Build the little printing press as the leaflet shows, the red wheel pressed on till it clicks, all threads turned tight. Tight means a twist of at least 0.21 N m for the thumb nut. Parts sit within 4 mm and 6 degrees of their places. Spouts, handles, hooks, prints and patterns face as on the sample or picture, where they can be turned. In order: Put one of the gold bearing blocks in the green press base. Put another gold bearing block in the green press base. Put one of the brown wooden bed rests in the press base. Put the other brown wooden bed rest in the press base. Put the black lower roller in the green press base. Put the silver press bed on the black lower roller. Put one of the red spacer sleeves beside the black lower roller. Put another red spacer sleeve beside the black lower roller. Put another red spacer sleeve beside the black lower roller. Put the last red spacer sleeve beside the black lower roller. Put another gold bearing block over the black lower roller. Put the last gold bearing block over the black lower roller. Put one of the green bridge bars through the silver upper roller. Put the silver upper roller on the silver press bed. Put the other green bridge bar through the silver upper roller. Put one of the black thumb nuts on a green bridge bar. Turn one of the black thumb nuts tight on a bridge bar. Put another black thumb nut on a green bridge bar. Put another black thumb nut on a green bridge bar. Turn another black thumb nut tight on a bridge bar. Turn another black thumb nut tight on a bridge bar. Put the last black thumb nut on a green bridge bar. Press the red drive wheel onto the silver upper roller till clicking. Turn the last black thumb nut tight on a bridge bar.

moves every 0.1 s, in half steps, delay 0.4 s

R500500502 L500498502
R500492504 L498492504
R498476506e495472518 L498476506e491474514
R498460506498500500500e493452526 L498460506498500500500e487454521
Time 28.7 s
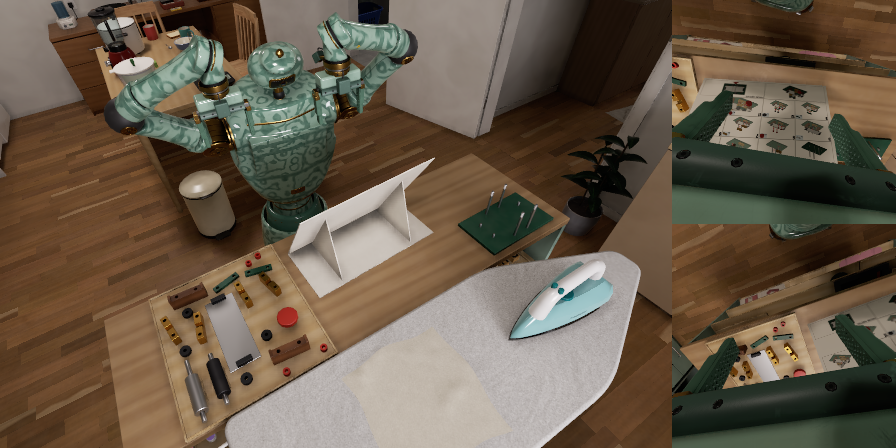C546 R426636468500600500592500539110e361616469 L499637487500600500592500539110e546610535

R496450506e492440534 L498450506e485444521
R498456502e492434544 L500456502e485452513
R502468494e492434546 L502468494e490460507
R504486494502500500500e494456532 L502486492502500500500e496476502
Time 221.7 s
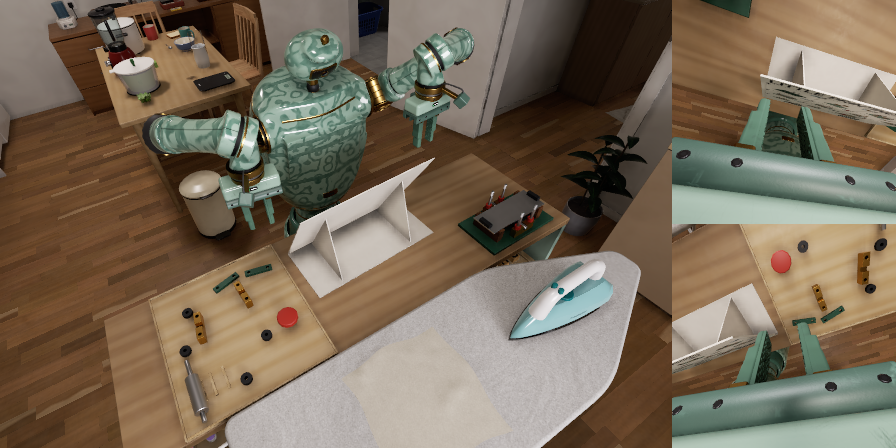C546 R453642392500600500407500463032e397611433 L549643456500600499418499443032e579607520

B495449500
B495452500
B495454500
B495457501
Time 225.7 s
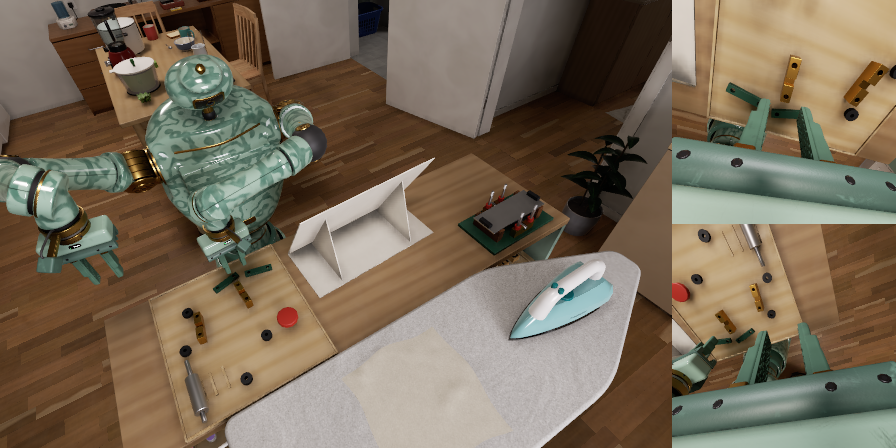C546 R384642362500600500407500463032e329611403 L426691398499600499418499442032e478634450

L500510500
hold
hold
L500498502
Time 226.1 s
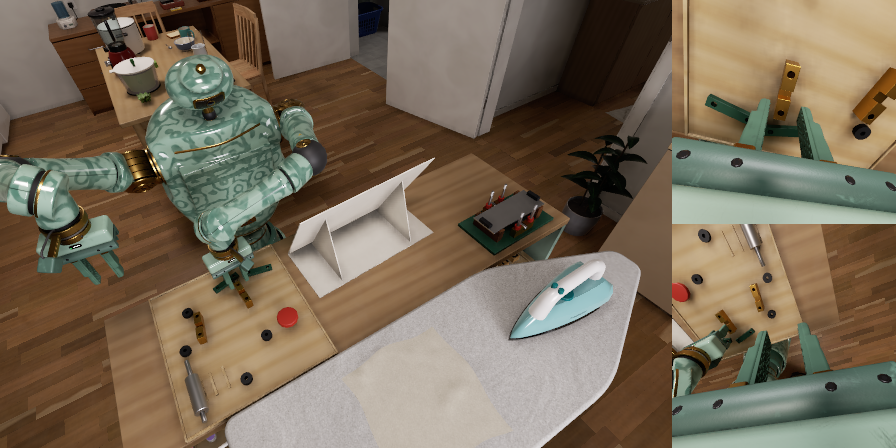C546 R384642362500600500407500463032e329611403 L425705397499600499418498442032e478642448

hold
L500502500
L500514498502500498500
L500530494504502496500
L498540496
L500540498
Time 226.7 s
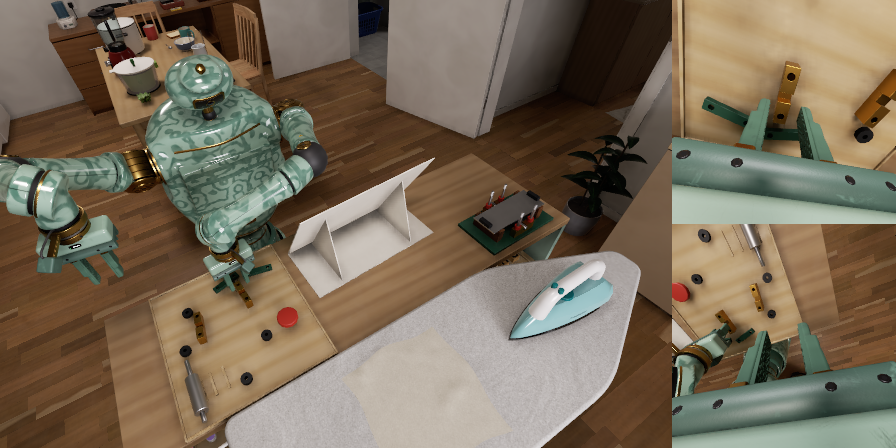C546 R384642362500600500407500463032e329611403 L425706397499600498418498442032e478643448

L500530502
L500520502
L500510500
hold
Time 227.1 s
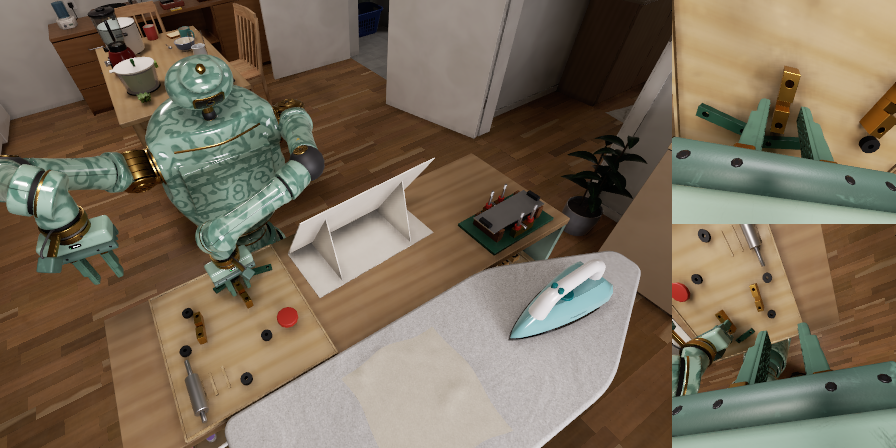C546 R384643361500600500407500463032e329611403 L425712396501600500418501443032e476646447

hold
L500498502500500500468
hold
hold
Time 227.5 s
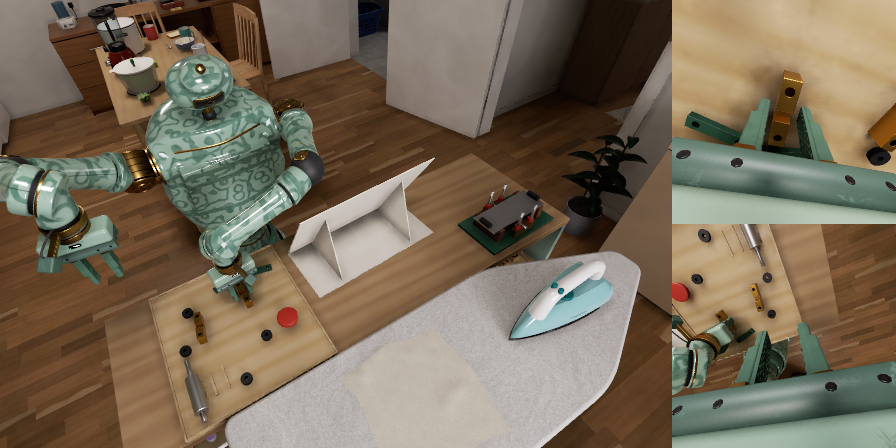C546 R384642362500600500407500463032e329611403 L425717396501600500418501443032e476649447

hold
hold
hold
L500482502
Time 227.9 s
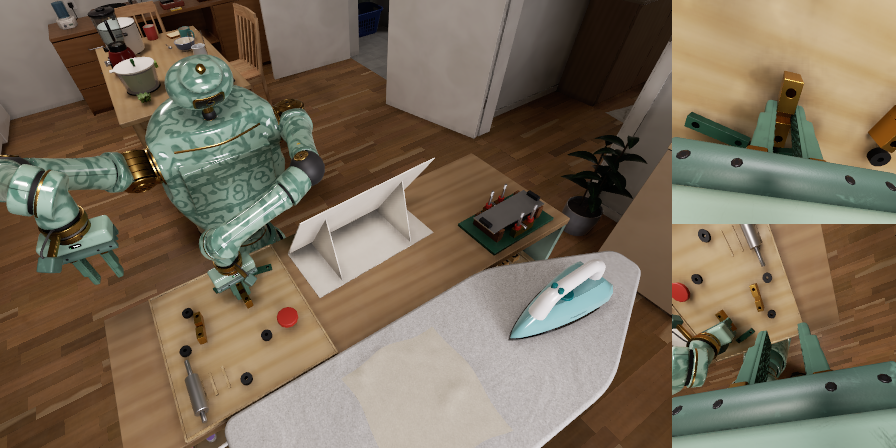C546 R384642362500600500407500463032e329611403 L425717397501600500418501443018e476649447

L500460502
L498428502
R500500504 L498400502
R506514506 L500386506500496500500
R515532513 L501384510500492500500
R527558521 L501386510500492500500
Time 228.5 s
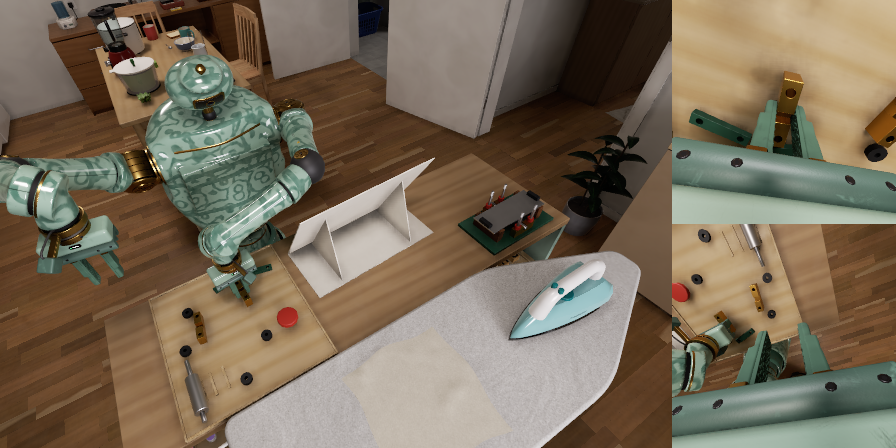C546 R384643361500600500407500463032e329611403 L425714397501600500418501443018e476647447

R537580528 L501386510500490500500
R540594532 L501386512500490500500
R542598532502502498500 L505386512500490500500
R542598532 L515388515500488500500
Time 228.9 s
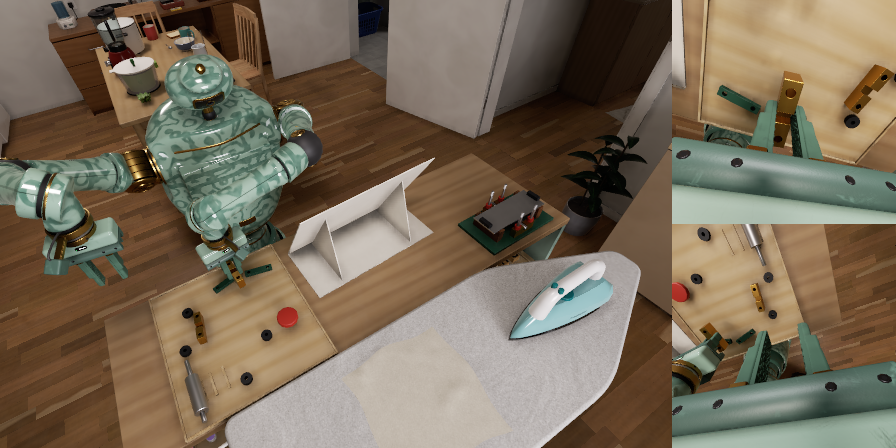C546 R386646363500600500407500463032e328612402 L425691397501600500420500441018e476633450

R538600530 L529392518500484500500
R535602528 L551406521500478500500
R529604524500500498500 L571420524500474500500
R519604515 L591440527500470500500
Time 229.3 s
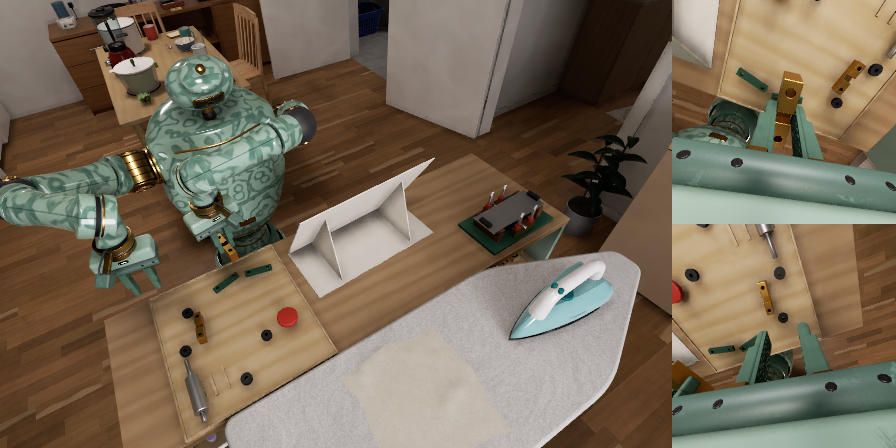C546 R394665368499600500407500463032e328622397 L426667400500600500424500435018e473620455

R508594506 L601464527500468500500e570486540
R500574502 L609482528500468500500
R500548502 L611494528500470500500
R500526502 L613498528500468498500
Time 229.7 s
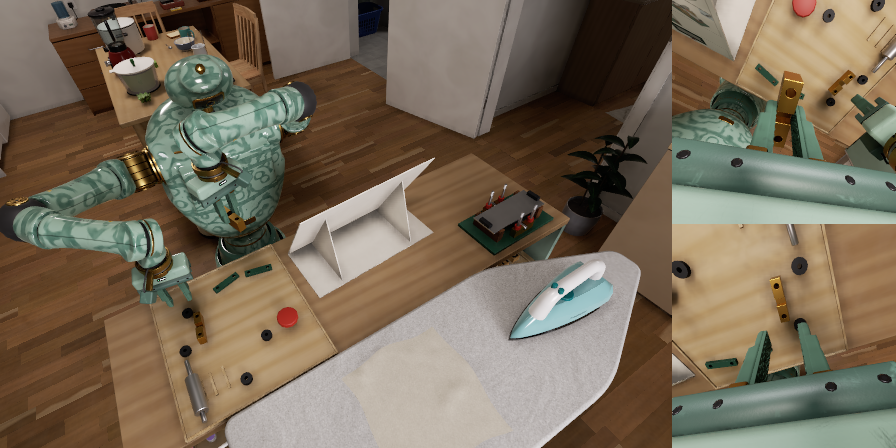C546 R402690374500600501407500463032e331635390 L439645404500600500437500423018e479607465

R500510502 L611500528500468498500
L605500526500470500500
L595500523500474500500
L569500518502480498500
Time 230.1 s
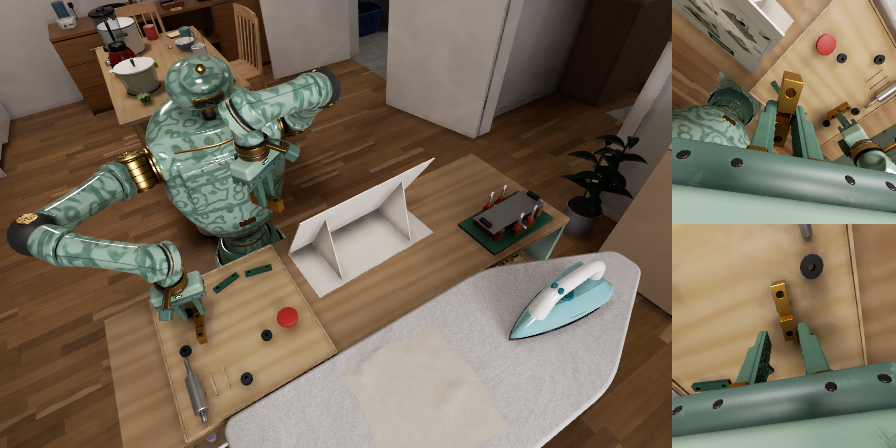C546 R402703374500600501407501464032e331640389 L459642409500600500454500411018e491607471

L544500510502486498500
L520500505
hold
L500498502
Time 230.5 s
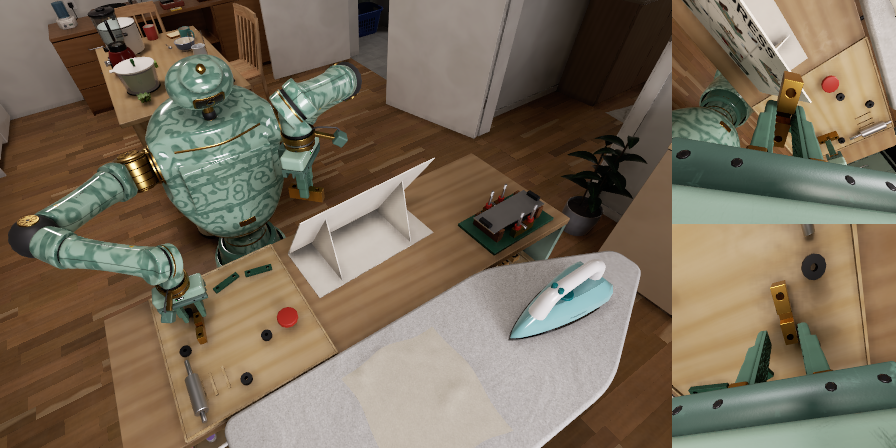C546 R402705374500600501407501464032e331641389 L481642414499600499474499404018e503608480

hold
R498502500
R498516494502500500500
R499530490504498500500
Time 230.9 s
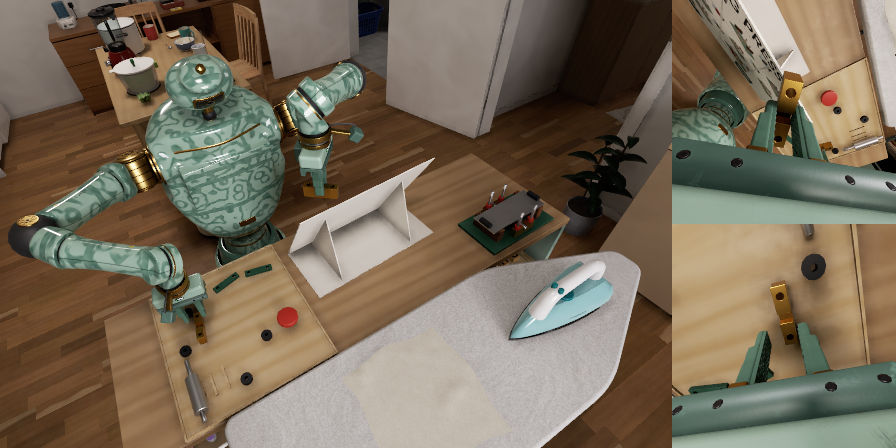C546 R402705374500600501407501464032e331641389 L487642415500600500480500402018e505608483

R498540494504498500500
R498542498
R500532502
R500520502
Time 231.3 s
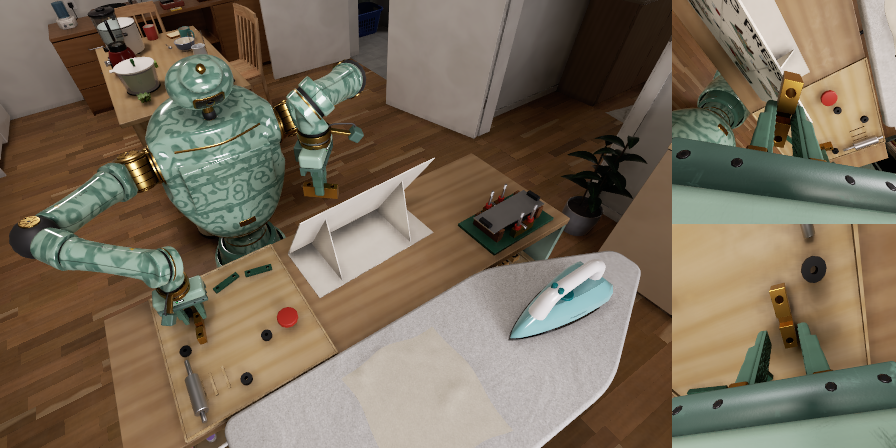C546 R402707374500600502407501463032e331641389 L487642415500600500480500402018e505608482

R500510502
Re502494500
hold
R500498500500500500468
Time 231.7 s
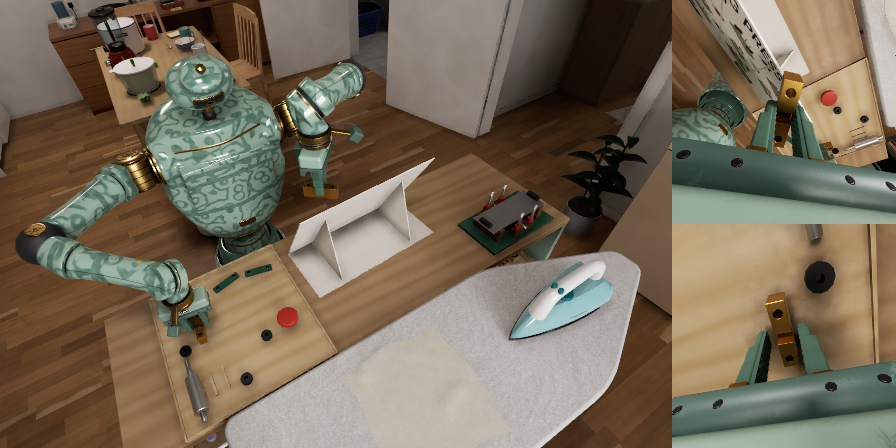C546 R402715373500600503407501463032e332645388 L487642415500600500480500402018e505608482

hold
R498498502
hold
hold
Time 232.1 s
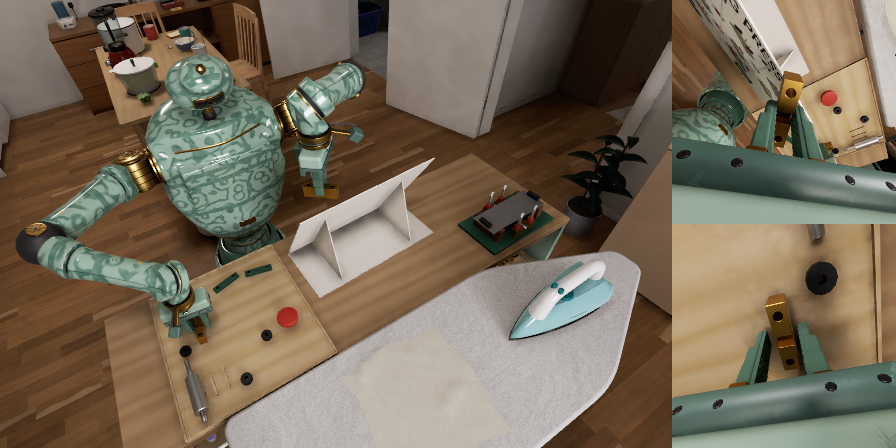C546 R402716373500600503407501463032e333645388 L487642415500600500480500402018e505608482

hold
R500484502
R500464500
R500434500
R500408500500502498500
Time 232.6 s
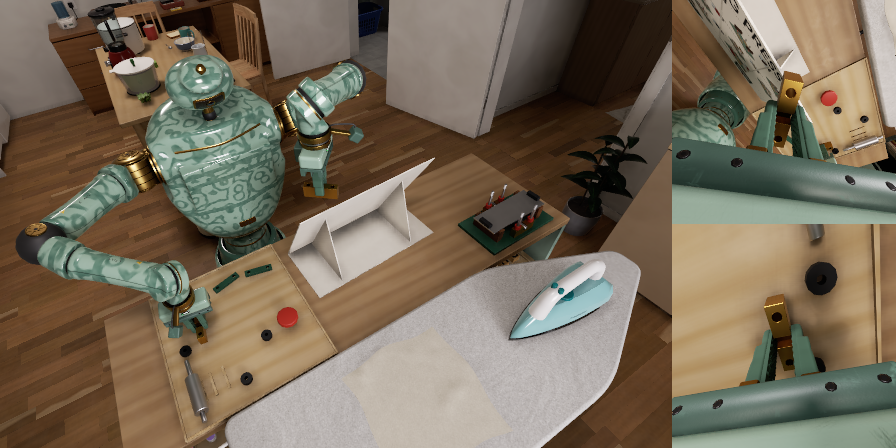C546 R402716373500600503407501463018e333645388 L487642415500600500480500402018e505608482

R500394502500510500500
R504390502498520500500
R516394507498526500500
R531398514498530500500
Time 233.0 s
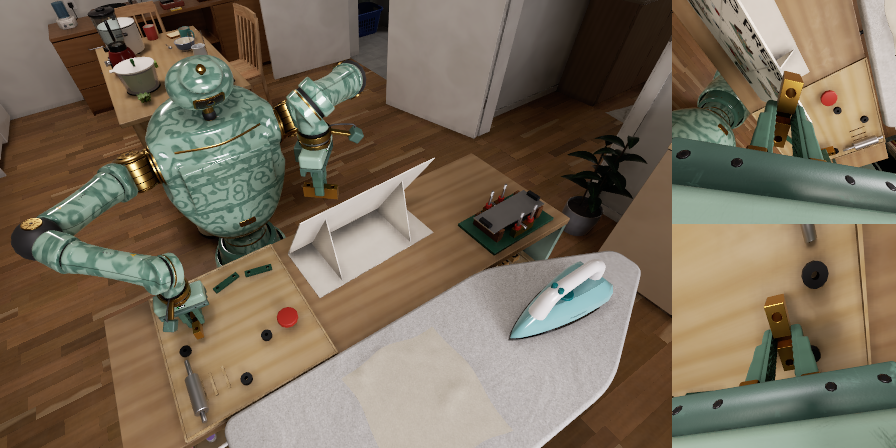C546 R402707373500600503407502463018e332642388 L487642415500600500480500402018e505608482

R543402520498532502500
R551406523498532502500
R555410525498532502500
R557412527498532500500
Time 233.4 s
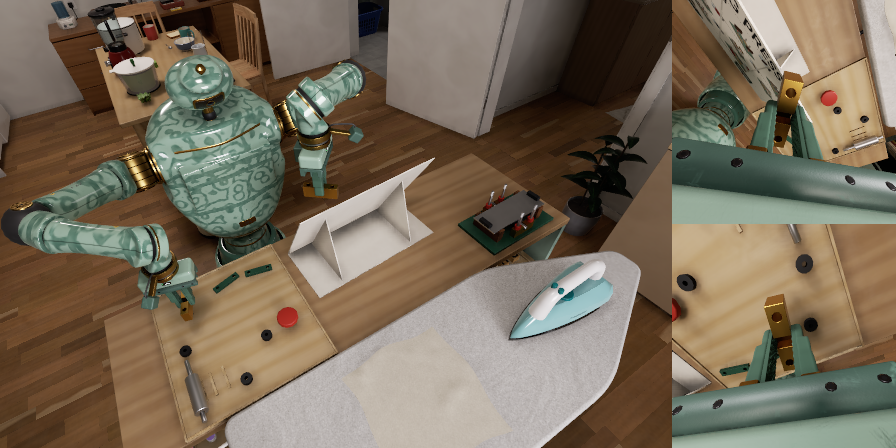C546 R405682374501600502402502480018e334630391 L487642415500600500480501402018e505608482

R559412527498532500500
R557416527498532500500
R555420527498530500500
R549428525498526500500
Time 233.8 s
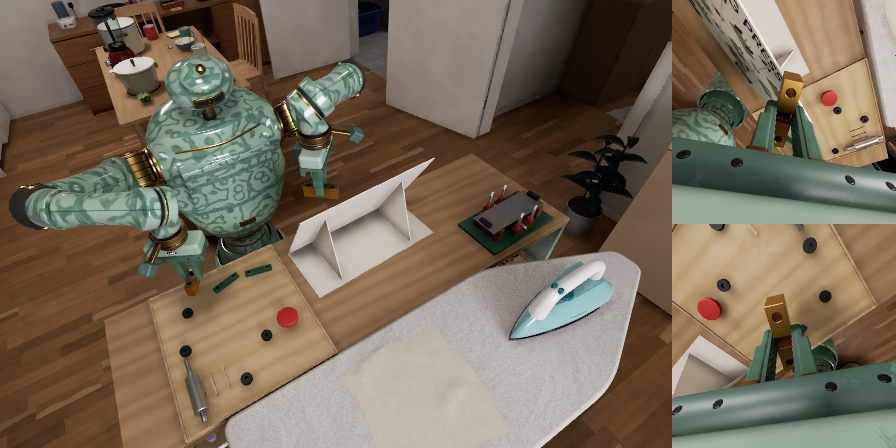C546 R415665378500600501400500501018e343622393 L487642415500600500480501402018e505608482

R533448518498518500500
R519468511498512500500
R508484504500506500500
hold
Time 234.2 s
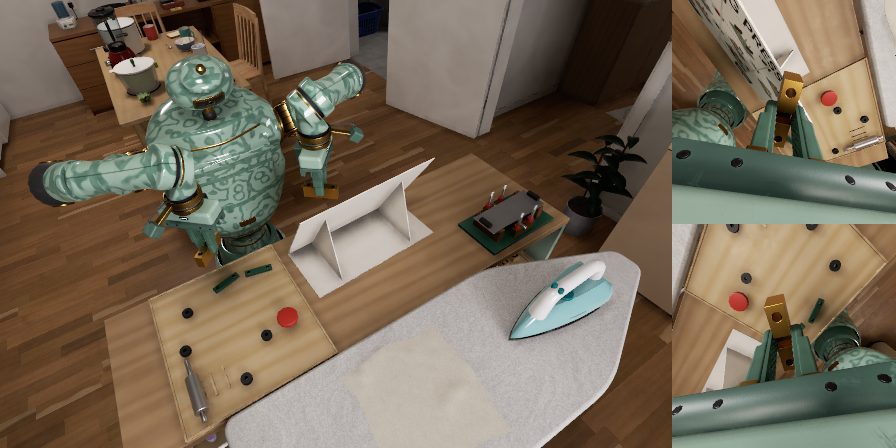C546 R427648384500600500403500523018e356612398 L487642415500600500480500402018e505608482

hold
hold
B500502500
B501506500
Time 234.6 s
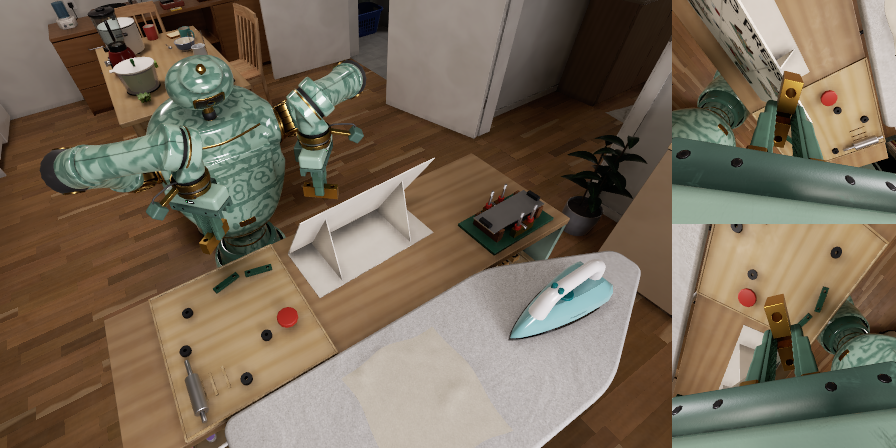C546 R431642386500600500405500531018e363608401 L487642415500600500480500402018e505608482

B502513500
B503521500
B504529500
B505536500
B506541500
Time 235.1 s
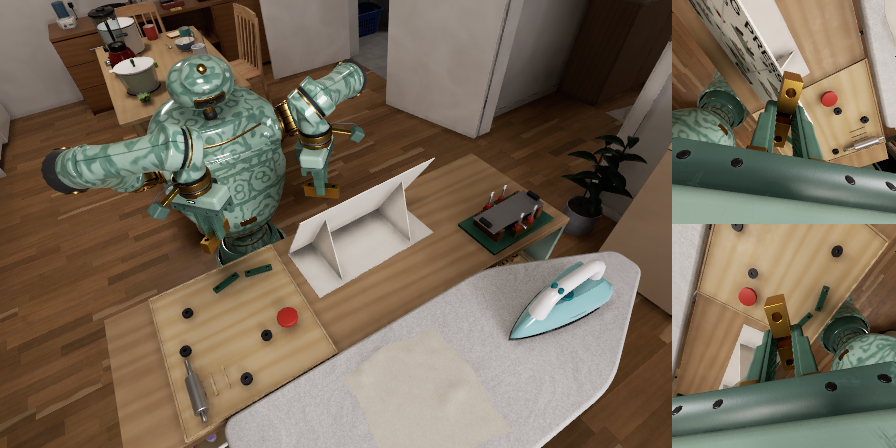C546 R433642387500600500405500531018e365608402 L489642416501600500480501402018e507608483

B507547500
B508552500
B508558499
B509562499
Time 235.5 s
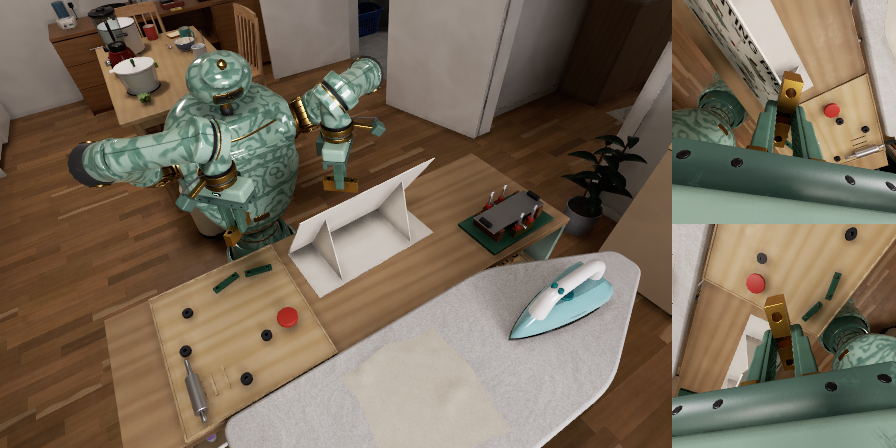C546 R445642391500600500405500531018e375608406 L500642421500600500480501402018e517608487

B509566500
B509568500
B510571500
B511571500
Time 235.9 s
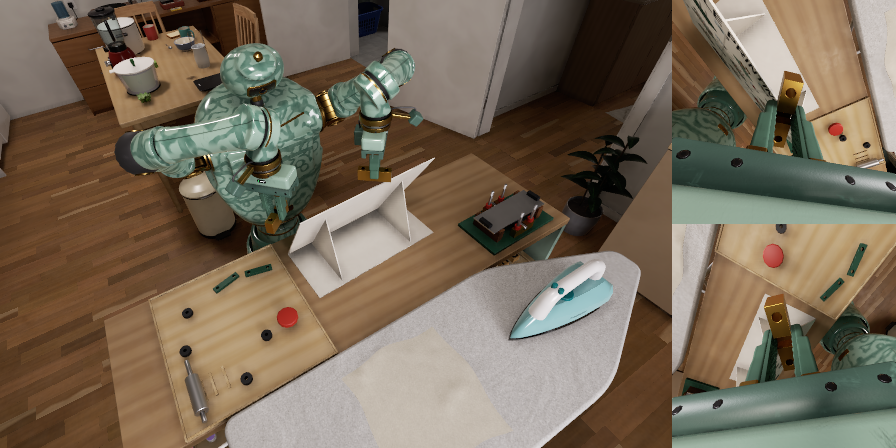C546 R466642400500600500405500531018e395608414 L522642429500600500480501402018e537608495

B510572500
B510572499
B510571499
B510570500
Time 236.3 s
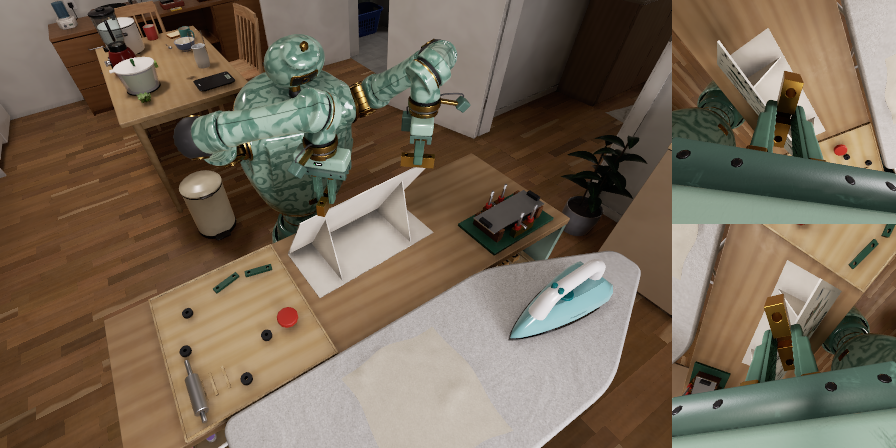C546 R494642411500600500405500531018e422608425 L549642440500600500480500402018e564608506

B509566500
B509564500
B509561500
B508556500
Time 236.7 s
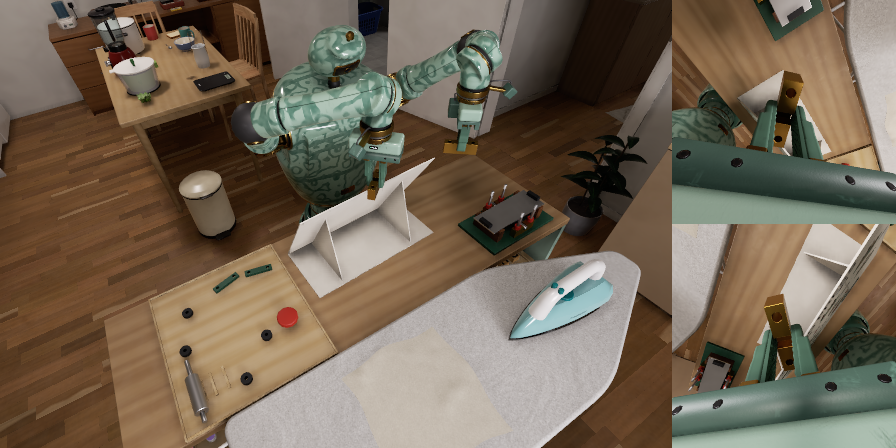C546 R523642422500600500405500531018e451608437 L578642451500600500479500402018e593608517

B507550500
B507545500
B506539500
B504532500
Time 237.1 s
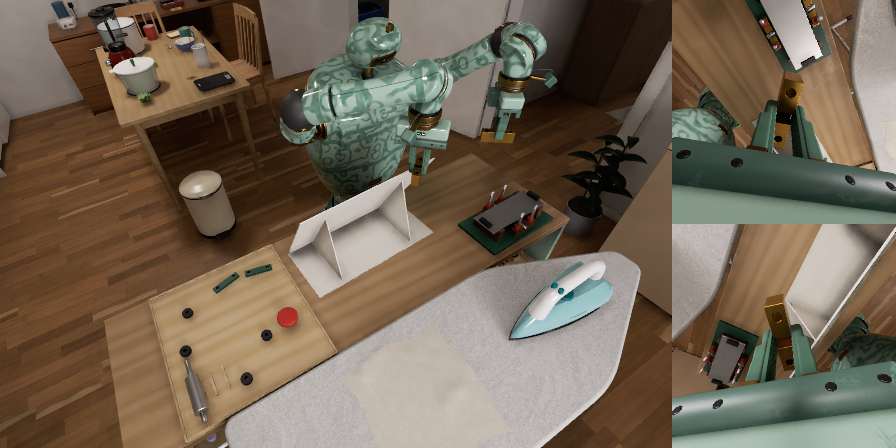C546 R548642432500600500405500531018e477608447 L603642461500600500479500402018e619608527

B503525500
B503518500
B502510500
hold
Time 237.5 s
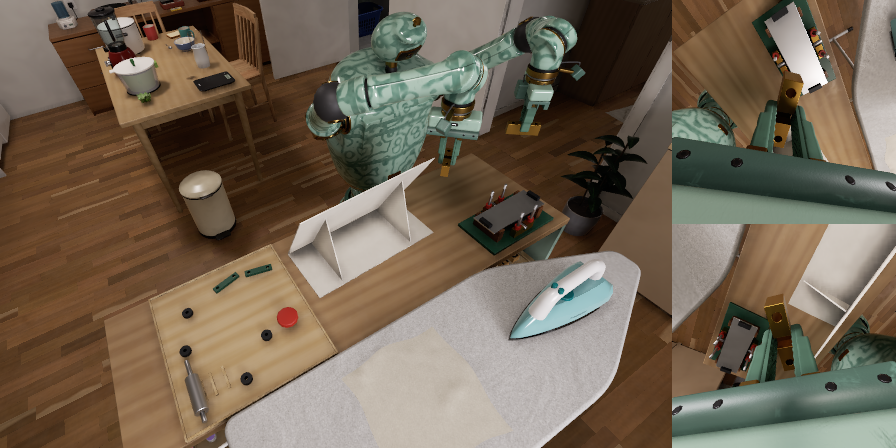C546 R565642439500600500405500531018e495608454 L621643468500600500479500402018e637608534

hold
hold
hold
hold
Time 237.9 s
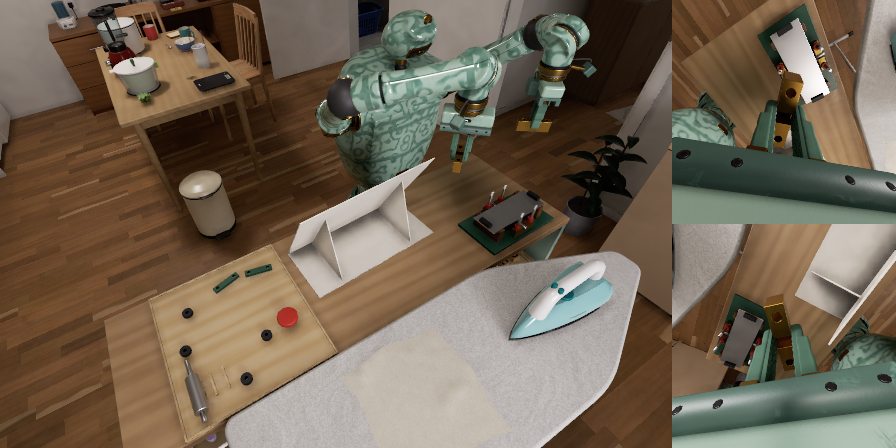C546 R572642441500600500405500531018e503608457 L627643470500600500479500402018e645608537

hold
hold
L500506494500494500500
L503520484500488500500
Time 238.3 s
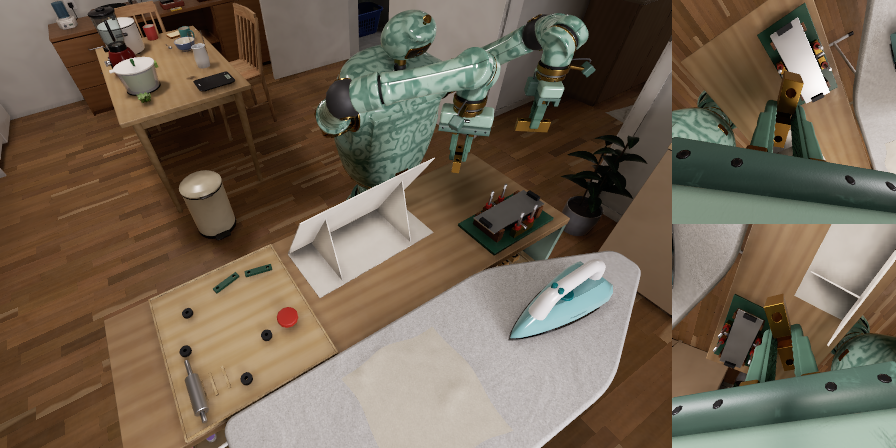C546 R571642441500600500405500531018e503608457 L627642470500600500479500402018e645608537

L508540468500478500500
L510554454500468500500
L511562449500464498500
L511564449498462498500
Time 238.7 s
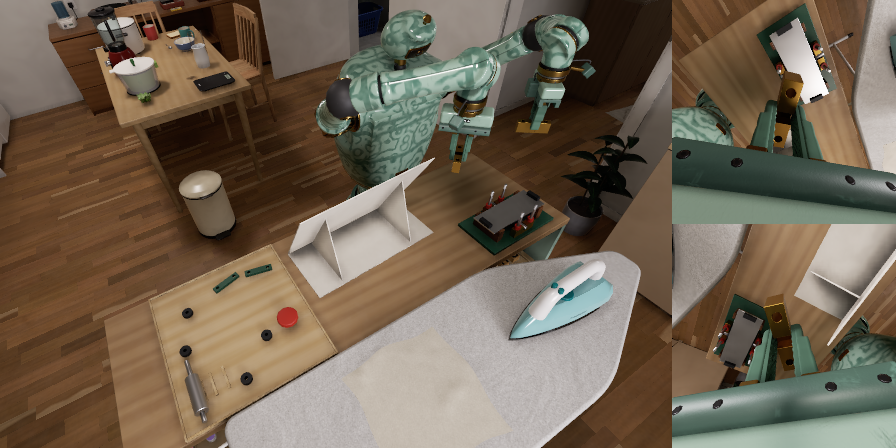C546 R571642441500600500405500531018e503608457 L627644469500600501482501402018e645608537

L511566449498462500500
L513568451498462500500
L511572452500462498500
L508574458500462498500
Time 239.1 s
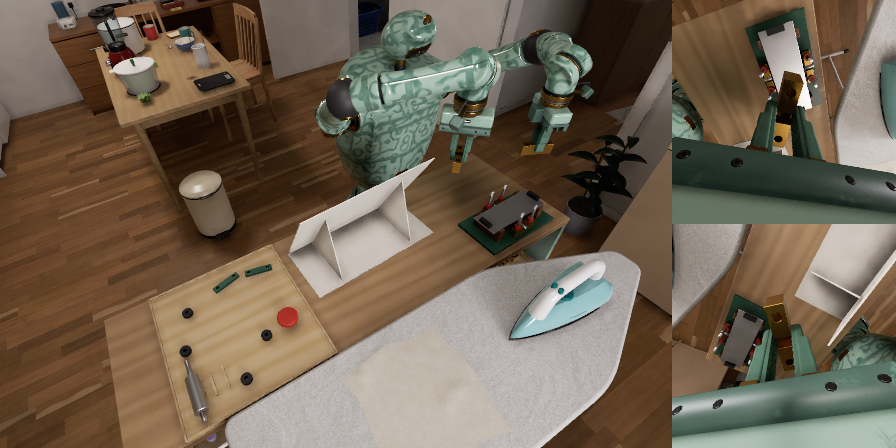C546 R571642441500600500405500531018e503608457 L629656459501600501505501400018e644615530

L505576472500464500500
L505578486498466500500
L502562496498478500500
L500542502500490500500
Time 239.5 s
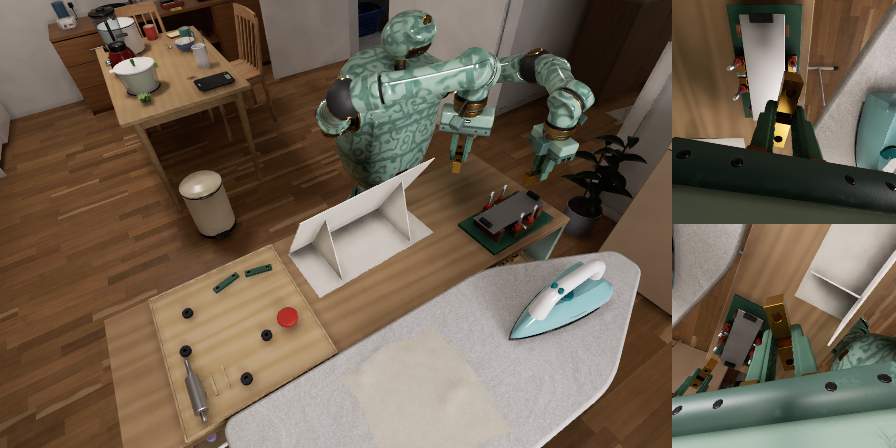C546 R571642441500600500405500531018e503608457 L631672449500600501533501406018e642625521

L498520502500496500500
L498508502
hold
hold
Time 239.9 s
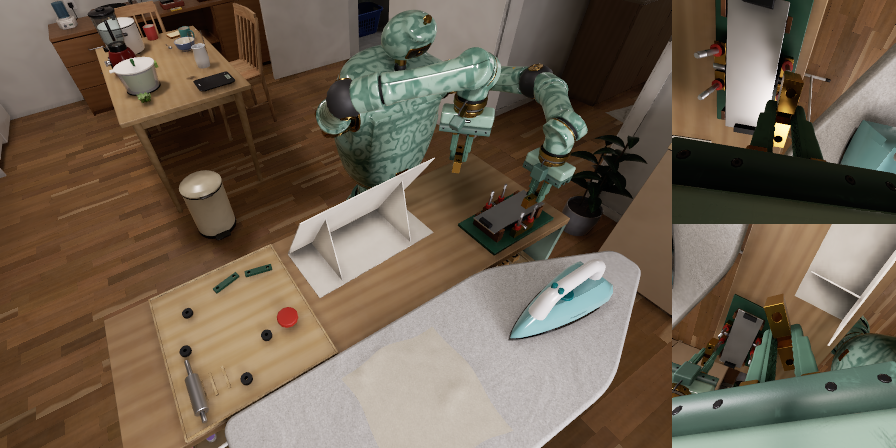C546 R571642441500600500405500531018e503608457 L632687446500600501551500414018e643635517

hold
L500498502
L500500502
L500504502
L498506502
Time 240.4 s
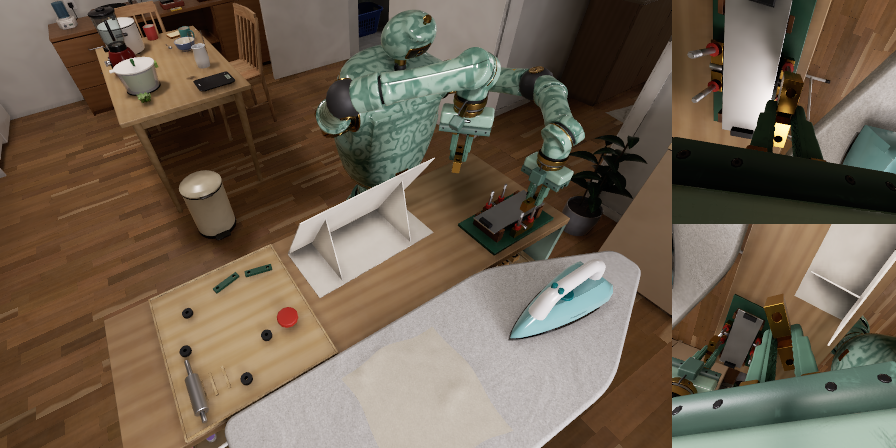C546 R571642441500600500405500531018e503608457 L632689446500600501552500414018e644637517

L498506502498502500500
L498506502
L500506504
L500506504
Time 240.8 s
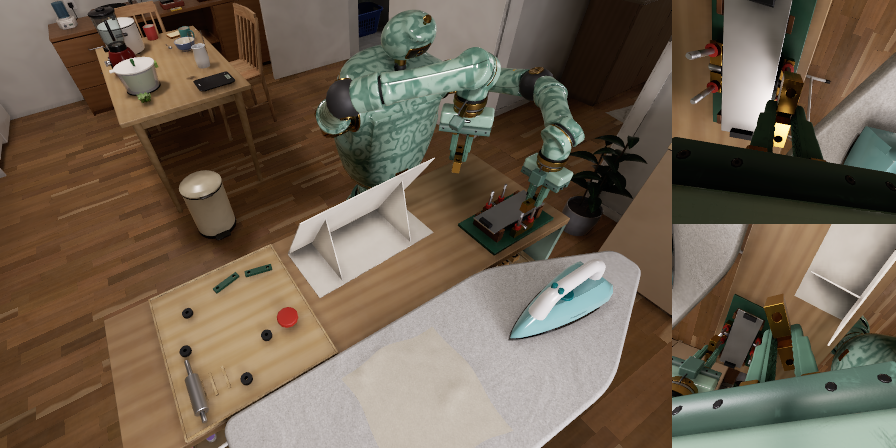C546 R571642441500600500405500531018e503608457 L632690446500600501552501414018e644637517

L500506502
L500506500
L500506502
L498508502
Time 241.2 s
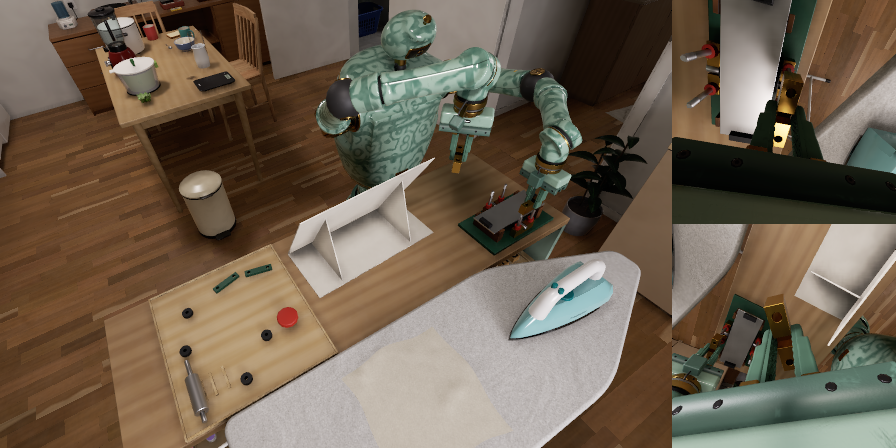C546 R571642441500600500405500531018e503608457 L632692446500600500551500414018e645638518

L498508502
L500506502
L500504502
L500506502
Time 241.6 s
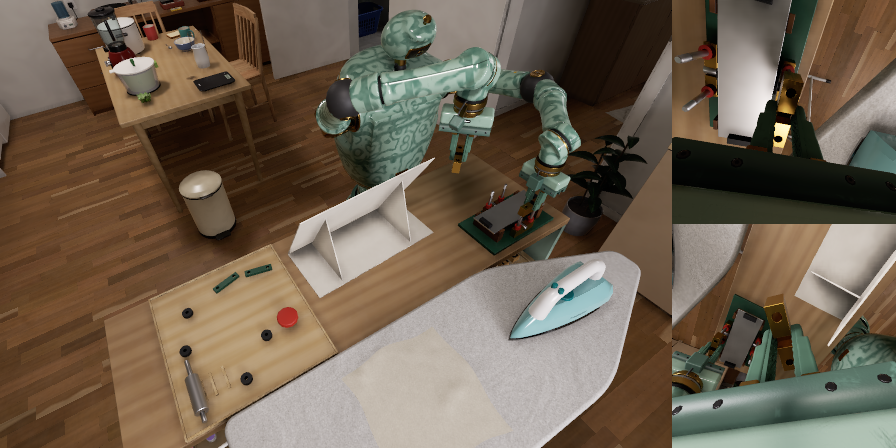C546 R571642441500600500405500531018e503608457 L632695446500600500551500414018e645639518

L498506502
L498504502
L498502502
L500500502
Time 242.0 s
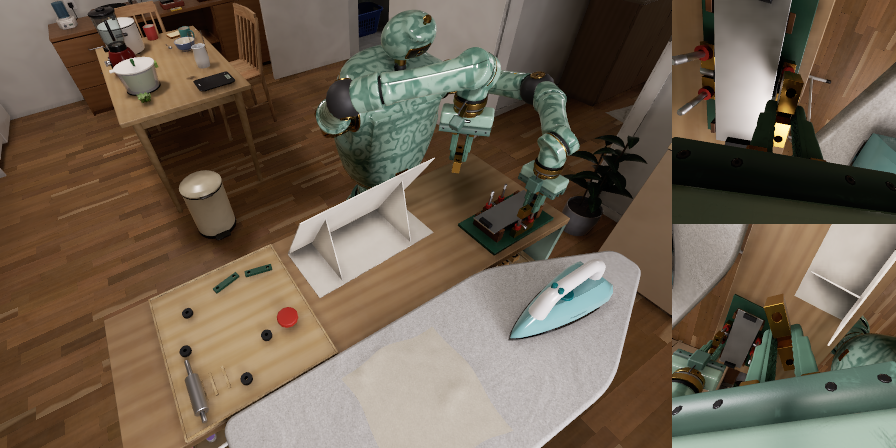C546 R571642441500600500405500531018e503608457 L632697446500600500551500414018e646641518

hold
hold
hold
L498508502
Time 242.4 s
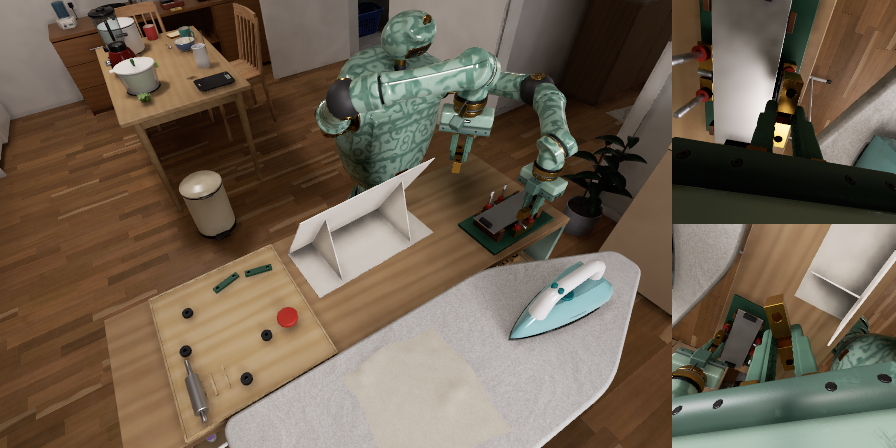C546 R571642441500600500405500531018e503608457 L632698446500600500551500414018e646642518

L498520502
L500528502
L500528502
L500522502
L498512502
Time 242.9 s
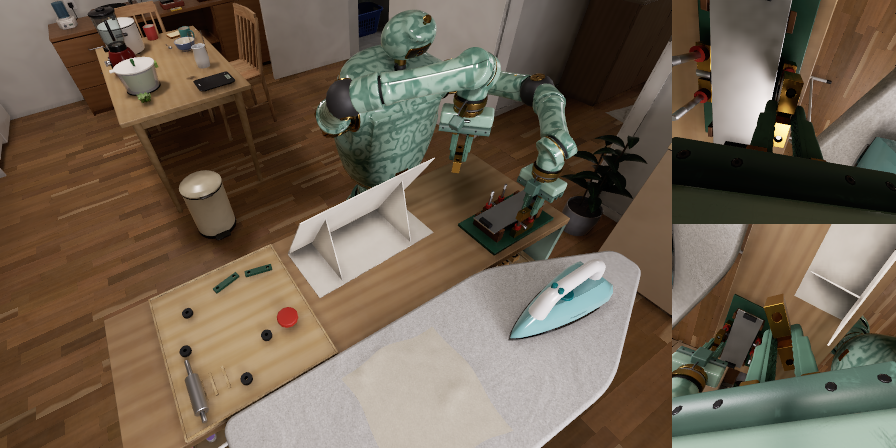C546 R571642441500600500405500531018e503608457 L632700446500600500551500414018e646642518

L498504502
hold
hold
hold
